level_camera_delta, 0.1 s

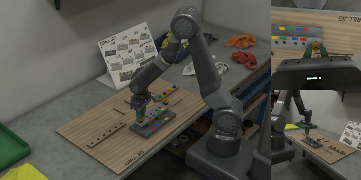R 25 1055 1365, 0 100 0, -55 0 -83, 27. Base. Camera 1163, 0 55 84, 100 0 0

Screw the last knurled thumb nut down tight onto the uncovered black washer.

R500501500500545500473 B500500500
